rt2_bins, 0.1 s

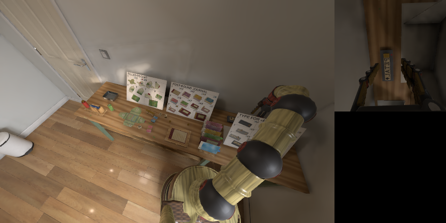R 572 -524 152, 0 1 -100, -96 29 0, 70. Base. Camera 52 185 928, 58 1 -81, 1 -100 0

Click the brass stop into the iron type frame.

1 128 128 128 128 128 128 119 128 128 128
